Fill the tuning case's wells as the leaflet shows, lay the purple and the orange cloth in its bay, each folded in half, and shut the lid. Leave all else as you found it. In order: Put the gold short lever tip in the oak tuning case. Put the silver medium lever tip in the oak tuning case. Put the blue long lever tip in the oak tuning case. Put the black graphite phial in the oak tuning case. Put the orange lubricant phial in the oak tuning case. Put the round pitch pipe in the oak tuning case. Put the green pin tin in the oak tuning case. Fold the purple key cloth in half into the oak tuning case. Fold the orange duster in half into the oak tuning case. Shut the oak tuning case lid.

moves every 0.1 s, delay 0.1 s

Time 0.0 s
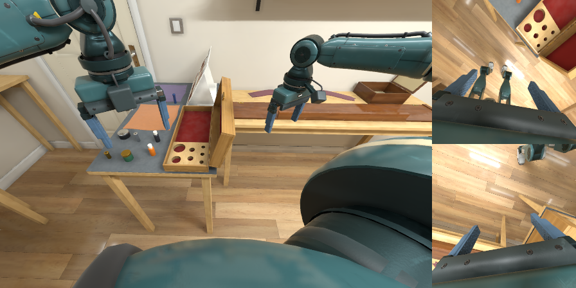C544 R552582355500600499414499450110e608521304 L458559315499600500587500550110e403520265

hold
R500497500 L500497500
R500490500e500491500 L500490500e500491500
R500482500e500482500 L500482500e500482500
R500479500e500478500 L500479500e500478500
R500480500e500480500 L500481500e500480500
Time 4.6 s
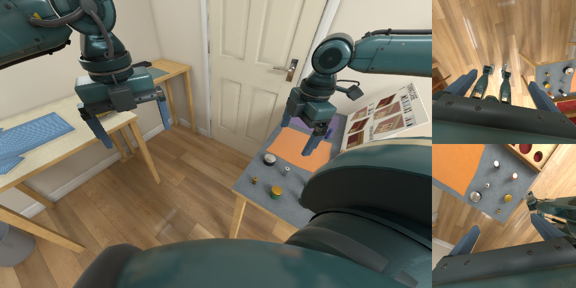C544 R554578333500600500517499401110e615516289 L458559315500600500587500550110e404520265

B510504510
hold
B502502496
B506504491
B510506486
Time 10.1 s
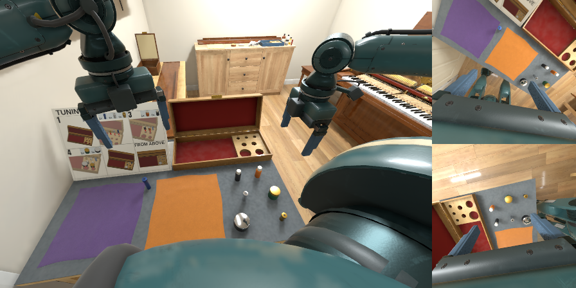C544 R554578333500600500517500401110e615516289 L458559315499600500587501550110e404520265

B512507483
B508505488
B505503493
hold
hold
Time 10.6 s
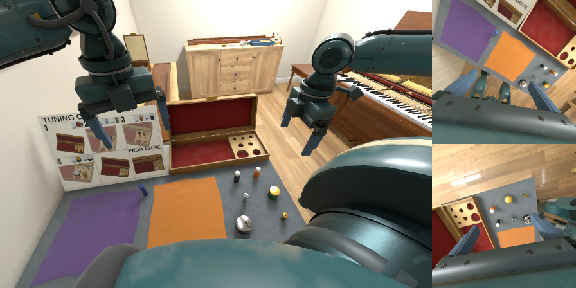C544 R554578333500600500517500401110e615516289 L457559315499600500587501550110e403520265

hold
R501517490501485502460
R503534481503469503460
R503540476503463504460
R503540476503463504460
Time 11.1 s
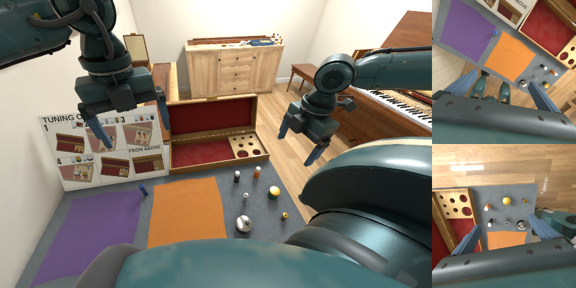C544 R555590326495600502551504414092e616514283 L457559315499600500587500550110e403520265

R503540477503464504460
R503539477503464504460
R503539476503464504463
R503539476503464504500
R503539476502463504500
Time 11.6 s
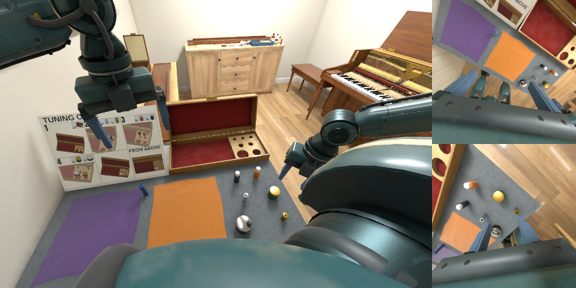C544 R556612314485599501593514466047e616513282 L457559315500600500587500550110e403520265

R503539476503464504500
R504539479506469501500
R503535484508476499500
R501524491505486499500
R500514497
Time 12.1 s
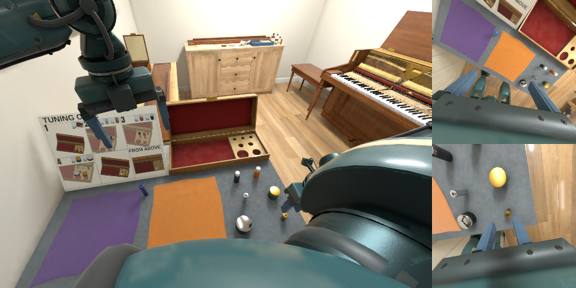C544 R558631304482598502597517517037e615521290 L457559315499600500587500550110e403520265

R500506499
hold
hold
hold
R501511501505500497500
R501521501510500495500
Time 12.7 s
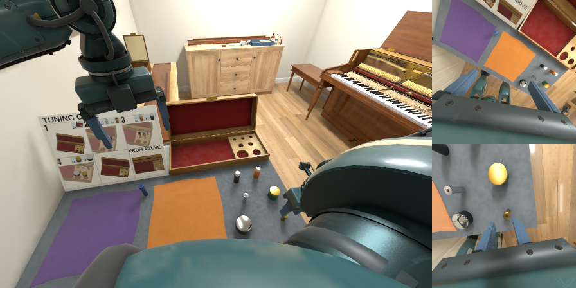C544 R558633304484599503597516517037e616524292 L457559315499600500587500550110e403520265

R500523501513500494500
R500521501514500494500
R499516501512500495500
R499511501509500496500
R500506501
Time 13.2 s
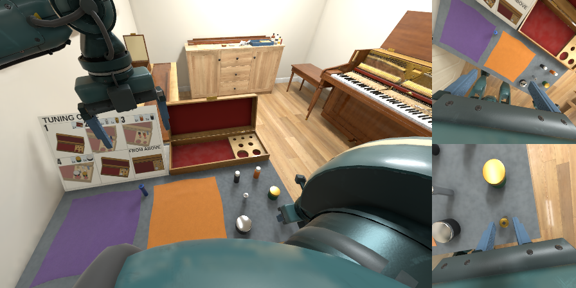C544 R558644304494597525598501519037e614539298 L457559315499600500587500550110e403520265

R500502500
hold
hold
R500500500500500500475
hold
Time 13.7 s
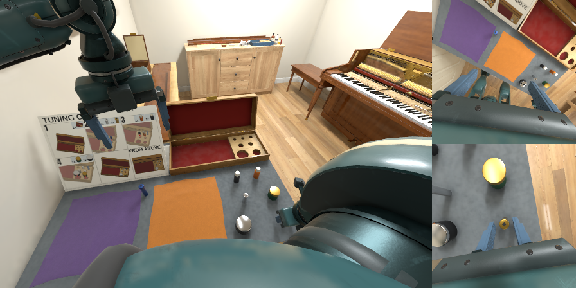C544 R558645304495596527598500519033e614540299 L457559315499600500587500550110e403520265

hold
hold
hold
hold
R501493500496500501493
R501479500490500504504
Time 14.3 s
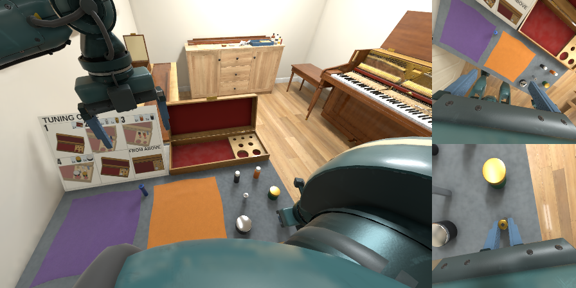C544 R558645304495596526598500519018e615538298 L457559315499600500587501550110e403520265

R500469500486500507500
R499468504486500508500
R497470509487500507500
R496472513488500506500e497477490
R491478523492500504500e499492498
